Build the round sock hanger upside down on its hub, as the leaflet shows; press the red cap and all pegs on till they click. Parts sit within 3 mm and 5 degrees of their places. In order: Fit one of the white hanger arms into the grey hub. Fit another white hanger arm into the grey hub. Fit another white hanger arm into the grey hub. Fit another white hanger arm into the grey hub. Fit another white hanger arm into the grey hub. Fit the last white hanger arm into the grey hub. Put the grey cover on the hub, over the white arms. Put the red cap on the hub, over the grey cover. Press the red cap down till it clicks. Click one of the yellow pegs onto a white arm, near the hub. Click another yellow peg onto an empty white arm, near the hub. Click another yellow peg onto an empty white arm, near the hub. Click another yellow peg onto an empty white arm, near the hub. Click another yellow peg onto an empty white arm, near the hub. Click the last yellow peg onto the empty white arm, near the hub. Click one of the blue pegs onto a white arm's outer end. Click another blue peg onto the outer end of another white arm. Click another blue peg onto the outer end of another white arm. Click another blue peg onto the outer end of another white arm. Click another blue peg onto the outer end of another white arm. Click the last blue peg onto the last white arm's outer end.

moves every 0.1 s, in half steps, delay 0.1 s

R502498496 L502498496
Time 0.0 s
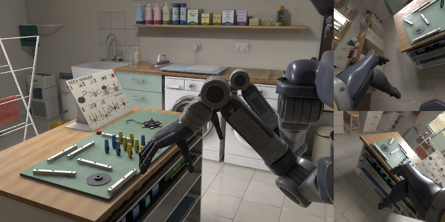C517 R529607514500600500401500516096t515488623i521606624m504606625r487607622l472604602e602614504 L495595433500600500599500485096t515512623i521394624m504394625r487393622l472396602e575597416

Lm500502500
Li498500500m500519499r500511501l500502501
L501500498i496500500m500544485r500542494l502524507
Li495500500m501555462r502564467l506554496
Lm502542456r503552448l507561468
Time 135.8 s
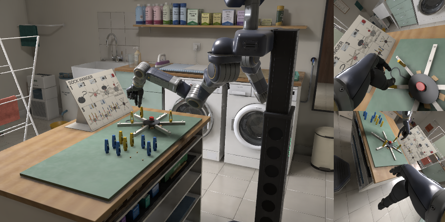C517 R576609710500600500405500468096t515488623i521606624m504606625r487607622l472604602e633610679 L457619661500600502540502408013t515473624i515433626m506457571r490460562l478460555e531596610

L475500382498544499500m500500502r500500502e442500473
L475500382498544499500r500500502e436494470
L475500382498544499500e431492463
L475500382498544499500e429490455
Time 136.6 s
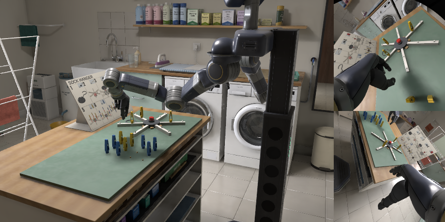C517 R576608709500600500405500468096t515488623i521606624m504606625r487607622l472604602e633610679 L444619612499600501481501402013t515473624i515433626m506457574r490460566l479461559e506591599

L506504480498514499500e487470507
L497502471497510501500e484482496
L494502469498510499500e483474498
L493500471498510499500e480466499
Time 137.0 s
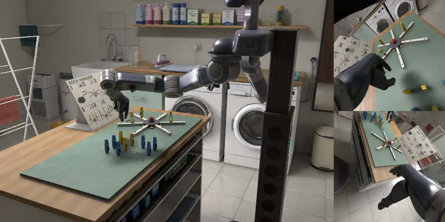C517 R576609710500600500405499468096t515488623i521606624m504606625r487607622l472604602e633610679 L445619607500600501471500404013t515473624i515433626m506457574r490460566l479461559e504581603

L494502469500510500500e481468497
L494516460500514500500e476480485
L491530450499518502500e471494473
L492530460499514502500e479504475
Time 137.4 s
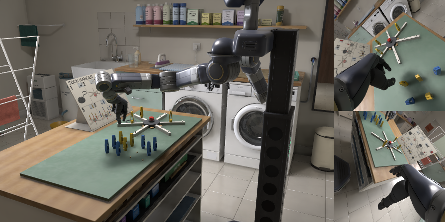C517 R576609710500600500405500468096t515488623i521606624m504606625r487607622l472604602e633610679 L443621600500600500463500407013t515473624i515433626m506457574r490460566l479461559e499575601

L498522478500508500500
L500512491
hold
hold
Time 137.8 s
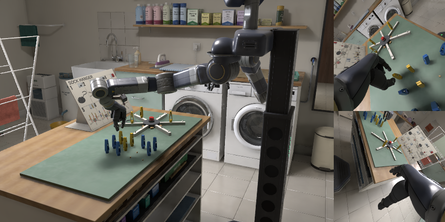C517 R576609710500600500405500468096t515488623i521606624m504606625r487607622l472604602e633610679 L442626594500600500456500410013t515473624i515433626m506457574r490460566l479461559e496576598

hold
hold
L503506499
L503516499
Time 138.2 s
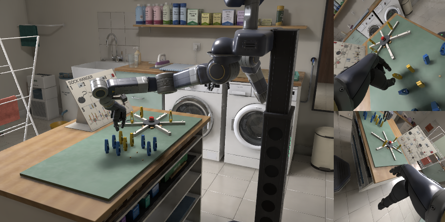C517 R576609710500600500405500468096t515488623i521606624m504606625r487607622l472604602e633610679 L442627594500600500456500410013t515473624i515433626m506457574r490460566l479461559e496576598

L503528499
L503536499t500496500i501506500
L503530499
L502520496t500496500i501507499
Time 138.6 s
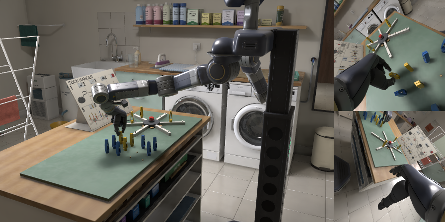C517 R576609710500600500405500468096t515488623i521606624m504606625r487607622l472604602e633610679 L442634595500600500456500410008t515470624i516438626m506457574r490460566l479461559e497580597

Lt500496500i501507499
Li500506500
L501498498t500499500i500502500
Lt500497499i500502499
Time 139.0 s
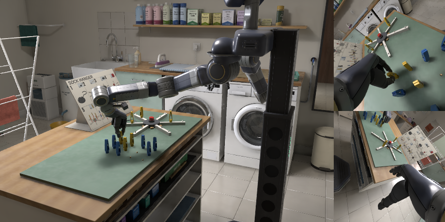C517 R576609710500600500405500468096t515488623i521606624m504606625r487607622l472604602e633610679 L442635595500600500456500410004t515468625i516442626m506457574r490460566l479461559e497580597

L501500498t501492498i501506497m500500498r500500497l500500498
Lt501489496i502510496m500500497
L501498498t501490497i502509497m500500497r500500497l501500497
L501488498m500500497r500500497l501499497
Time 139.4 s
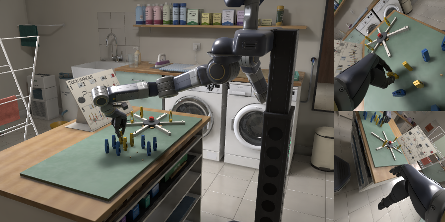C517 R576609710500600500405500468096t515488623i521606624m504606625r487607622l472604602e633610679 L442635595500600500456500410002t515467624i516443625m506457572r490460563l479461558e497580597

L504472502t501492498m500500497
L510454515i500508497m500500497r500500497l500500498
L521442532t500493498i500507498m500500497r500500497l500500498e518472535
L536450556m500500497l500500498e535472548
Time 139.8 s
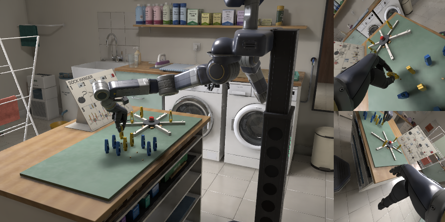C517 R576608710500600500405500468096t515488623i521606624m504606625r487607622l472604602e633610679 L443628597500600500456500410002t515467624i516443625m507457568r491460560l479460555e498578599

L547464577m500500497r500499498l500499498e548468558
L551482591m500500497e562458563
L555494596498500499500e565462557
L556500591m500499499r499499499l500499499e570480547
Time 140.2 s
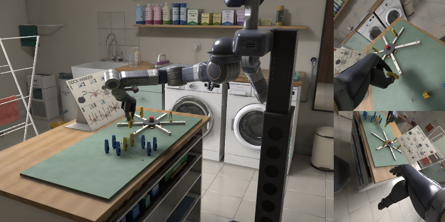C517 R576609710500600500405500468096t515488623i521606624m504606625r487607622l472604602e633610679 L454621615500600500456500410003t515467624i516443625m507456565r491459558l479459552e508571611

L549504583e563494534
L537514563t501494499i501506498r499499499e548502521
L526524541502498501500
L512524520
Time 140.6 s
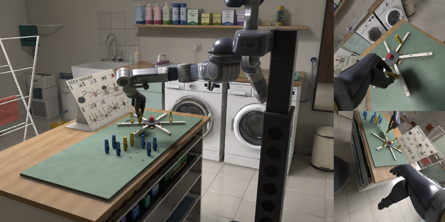C517 R576609710500600500405500468096t515488623i521606624m504606625r487607622l472604602e633610679 L463624632500600499456499410003t515467624i516443625m507455564r490458557l478459552e521568619

L504518505500500500500
L501510498
L502502496
hold
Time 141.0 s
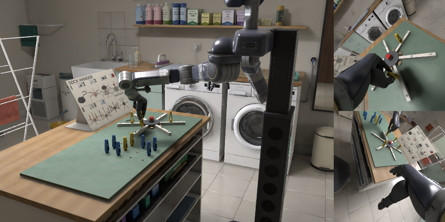C517 R576609710500600500405500468096t515488623i521606624m504606625r487607622l472604602e633610679 L464627634500600499457499410003t515467624i516443625m507455564r490458557l478459552e523571619

hold
hold
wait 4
L501500498502498501500
L502502496500496500500
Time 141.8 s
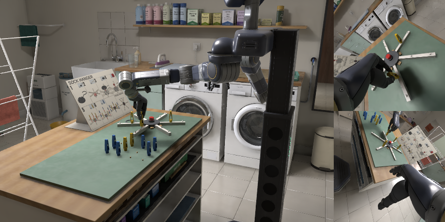C517 R576609710500600500405500468096t515488623i521606624m504606625r487607622l472604602e633610679 L464627634500600499457499410003t515467624i516443625m507455564r490458557l478459552e523571619

L502504496500496500500
L501504498
L500504500
L500506500
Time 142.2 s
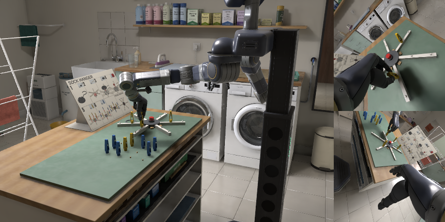C517 R576609710500600500405500468096t515488623i521606624m504606625r487607622l472604602e633610679 L464628634499600499459499409003t515467624i516443625m507455564r490458557l478459552e524571620

L499506497
L500506496
hold
hold
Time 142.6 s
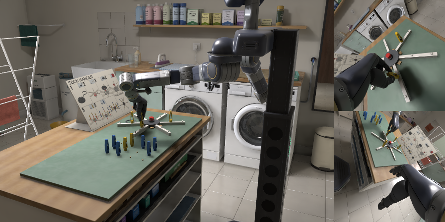C517 R576609710500600500405500468096t515488623i521606624m504606625r487607622l472604602e633610679 L464629634499600499459499409003t515467624i516443625m507455564r490458557l478459552e524572619

L502502496
hold
L502504496t501491497i501508497
L502510496t502488496i502511496r500499500
L502516496m500500499r500499499
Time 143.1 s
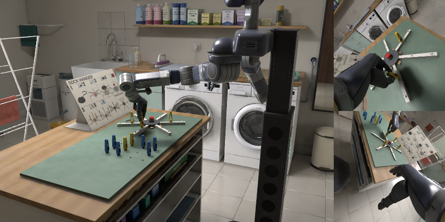C517 R576609710500600500405500468096t515488623i521606624m504606625r487607622l472604602e633610679 L464629634499600499459499409003t515467624i516443625m507455564r490458557l478459552e524572619

L500522496
L500526496i502512496
hold
hold
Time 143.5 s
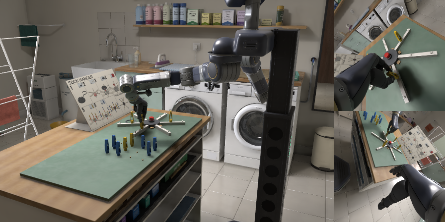C517 R576608710499600500405499468096t515488623i521606624m504606625r487607622l472604602e633610679 L464631634499600500459499409003t515467624i516443625m507455563r490457556l478459551e524573619

L500508496
L500502496
L500500496
hold
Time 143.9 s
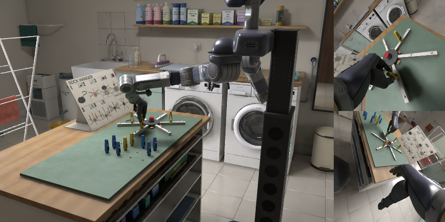C517 R576609710500600500405499468096t515488623i521606624m504606625r487607622l472604602e633610679 L464631634499600500459499409003t515467624i516443625m507455563r490457556l478459551e524573619

hold
L502504496t501491498i501509497
Lt500497499i500503499
Lt500501500i500499500
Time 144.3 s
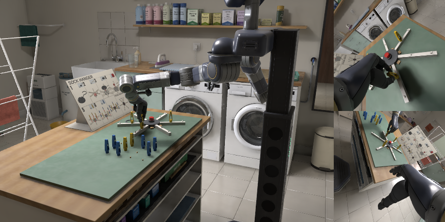C517 R576608710500600500405500468096t515488623i521606624m504606625r487607622l472604602e633610679 L464631634499600500459499409003t515467624i516443625m507455563r490457556l478459551e524573619

L499500497e497494501
L499490497t500501500i500498500e496488503
L500476496t501502500i500497500
L500460484t500505500i499493500m500500502r500501502l500501501
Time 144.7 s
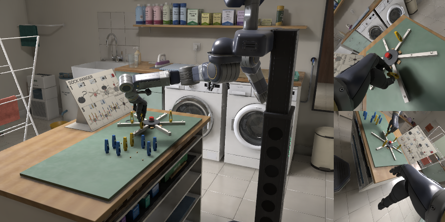C517 R576609710500600500405500468096t515488623i521606624m504606625r487607622l472604602e633610679 L464630634499600499459499409006t515469624i516441625m507455563r490457556l478459551e524572619

L496452469t500503500
L491466441500502500500t500502500m500501507r500502506l501502505
L485486413m500501504r500501504l500500504e464484487
L480496394501502498500l500501503e450464483
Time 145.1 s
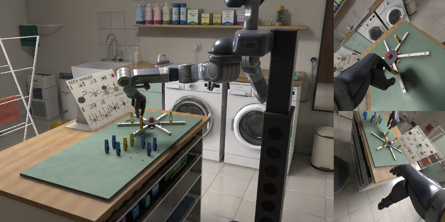C517 R576609710500600500405499468096t515488623i521606624m504606625r487607622l472604602e633610679 L462622624499600499458499409012t515472624i515434625m507456568r490459560l479460555e522569619

L479498387m500500502r500500502l500500502e438448476
L480500385500504500500r500500502e432448466
L482500390r500500502l501500502e433450460
L485508410m499500502r500500502e442458460
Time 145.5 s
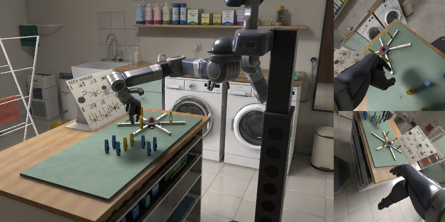C517 R576608710500600500405499468096t515488623i521606624m504606625r487607622l472604602e633610679 L458621600499600500456500410012t515472624i515434625m507457570r490459563l478460557e509560614

L488518433498502499500m499500502r500500502l500500502e454474464
L494520460m500500502l500500501e470484475
L498520483m500500502e487492486
L500510496m500500502
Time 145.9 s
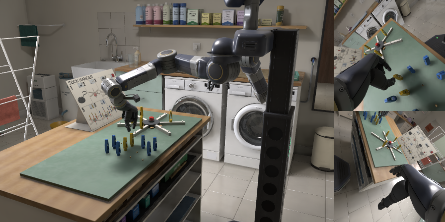C517 R576608710500600500405500468096t515488623i521606624m504606625r487607622l472604602e633610679 L456625588500600500456500410012t515472624i515434625m506457572r490459565l478461559e499553606

hold
hold
L501506498
L501516498
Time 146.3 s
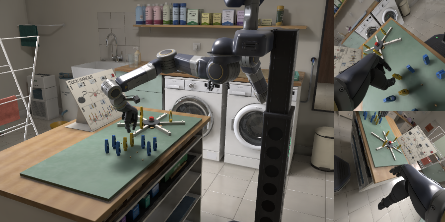C517 R576609710500600500405500468096t515488623i521606624m504606625r487607622l472604602e633610679 L455627588500600500456499410012t515472624i515434625m506457574r490459565l478461559e498553606

L502528496
L502536496t500497500i500504500
L501532498t500496500i500505500
L501520498i500505500
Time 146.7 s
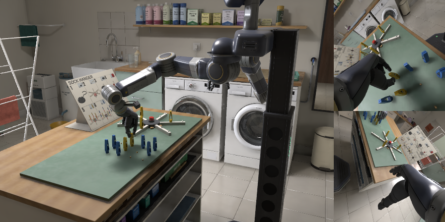C517 R576609710500600500405500468096t515488623i521606624m504606625r487607622l472604602e633610679 L456633588500600500456500410010t515471624i515436626m506457574r490459565l478461559e498556605

L501508498t500497500i501505500
L501502498t500497500i501505500
Li501505500
Lt500501500i500501499
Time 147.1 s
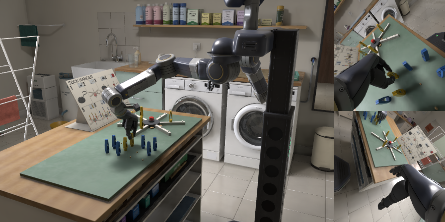C517 R576609710500600500405500468096t515488623i521606624m504606625r487607622l472604602e633610679 L455635588500600500456499410004t515468624i516441626m506457574r490459565l478461559e498558605

Lt500497499i500505498
Lt501492498i501508497m500500497r500500498l501500498
L502498496t501489497i501509497r500500497
L501484498t501491498i501508498m500500497l501500497
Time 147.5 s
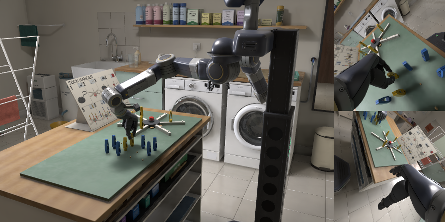C517 R576609710500600500405500468096t515488623i521606624m504606625r487607622l472604602e633610679 L456635588500600500456499410003t515467624i516443625m506457572r490459564l479461558e498558605

L503466504i501507498m500500497r500500497
Re500500500 L510440524t500493498m500500497r500500497l501500498e519458519
L519418549m500500497l500500498e536440531
L529414581i501507498m500500497r500500497l500500498e554424538
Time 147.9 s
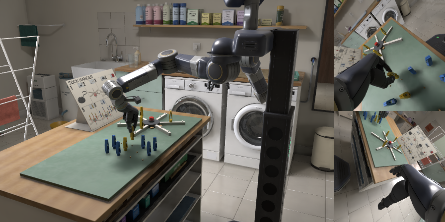C517 R576608709500600500405500468096t515488623i521606624m504606625r487607622l472604602e633610679 L457625592500600500456500410002t515467624i516443625m506457569r490459561l479461555e500553607

L539424605i501506498m500500497l500500498e571422540
L542450616500498500500t501494498m500500497r500499497l500499498e579446540
L542476616e574474535
L541492617e570490531
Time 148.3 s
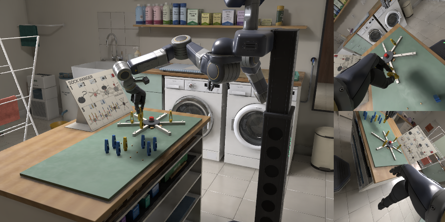C517 R576609710500600500405500468096t515488623i521606624m504606625r487607622l472604602e633610679 L465611615499600499456499410003t515467624i516443625m506456565r490459558l479460553e515538616

L540498619500500500500m500499499r500499499l500499499e564496525
L542500620e558506522
L543498618e553514519
L544502617e546518516
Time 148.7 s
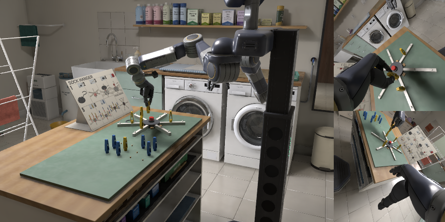C517 R576609710500600500405500468096t515488623i521606624m504606625r487607622l472604602e633610679 L474611642500600499456499410003t515467624i516443625m506455564r490458557l478459552e529537622

L543506618502498501500e537514511
L542522616e525522509
L539540609e512534507
L531556587
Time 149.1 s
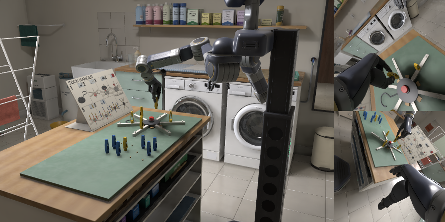C517 R576609710500600500405500468096t515488623i521606624m504606625r487607622l472604602e633610679 L483615669500600498457498410003t515467624i516443625m506455564r490458557l478459552e538541625

L522560561
L511548531502498501500
L503530506
L499512497
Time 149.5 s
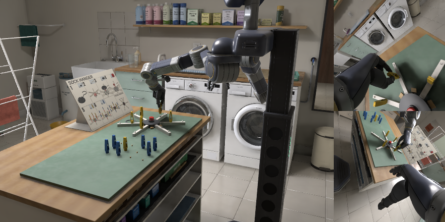C517 R576609710500600500405500468096t515488623i521606624m504606625r487607622l472604602e633610679 L487626681499600498458498409003t515467624i516443625m506455564r490458557l478459552e537550625

L500504496
hold
hold
hold
hold
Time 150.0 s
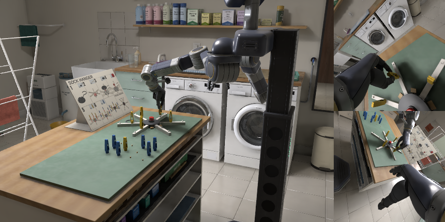C517 R576609710500600500405500468096t515488623i521606624m504606625r487607622l472604602e633610679 L487627681499600499458499409003t515467624i516443625m506455564r490458557l478459552e537552625

hold
L502500496500498500500
L500502496500496500500
L501504498500496500500
L501504498
L501504498
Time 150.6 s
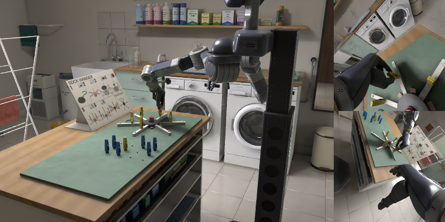C517 R576609710500600500405500468096t515488623i521606624m504606625r487607622l472604602e633610679 L487628681499600499460498408003t515467624i516443625m506455564r490458557l478459552e538552626

L500504500
L501504498
L500504496
L500504496
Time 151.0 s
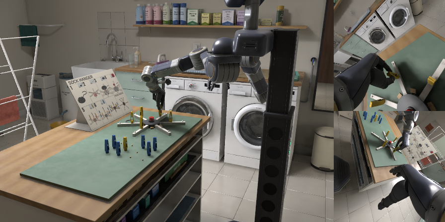C517 R576609710500600500405500468096t515488623i521606624m504606625r487607622l472604602e633610679 L487629681499600499460498408003t515467624i516443625m506455564r490458557l478459552e537553625

hold
hold
L502510496t501492498i501507498
L502518496t501488497i501510497
L500522496i502511496m500500499r499499500
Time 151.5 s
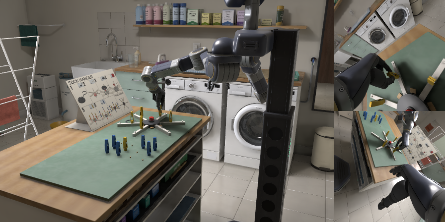C517 R576609710500600500405500468096t515488623i521606624m504606625r487607622l472604602e633610679 L487629681499600499460499408003t515467624i516443625m506455564r490458557l478459552e537553625

L500526496r499499499
L498524495
hold
L501508494
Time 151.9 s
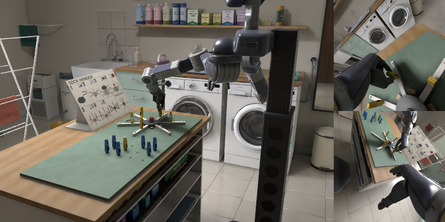C517 R576608709500600500405499468096t515488623i521606624m504606625r487607622l472604602e633610679 L487631681499600499460499408002t515466624i516443625m507455563r490457556l478459552e537555625

L501502494e500492500
L500502496
hold
hold
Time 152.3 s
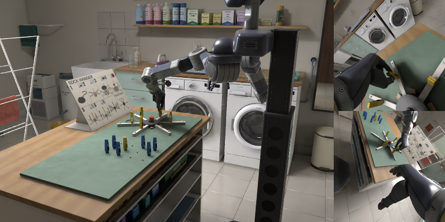C517 R576609710500600500405500468096t515488623i521606624m504606625r487607622l472604602e633610679 L487631681499600499460499408003t515467624i516443625m507455563r489457556l478459551e537553625

Lt501492498i501509497
L500506496t500497499i500503499
Lt500501500i500499500
L500500496
L500488496t500501500i500498500
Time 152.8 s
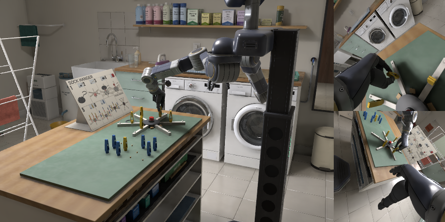C517 R576608710500600500405500468096t515488623i521606624m504606625r487607622l472604602e633610679 L487631681499600499460499408004t515468624i516442625m507455563r489457556l478459551e536553625

L501472494t500503500i500497500
L495456479t500505500i499493500m500500502r500501502l500500501
L488450459t500504500
L477468429m500501507r500502506l501502505e499470497
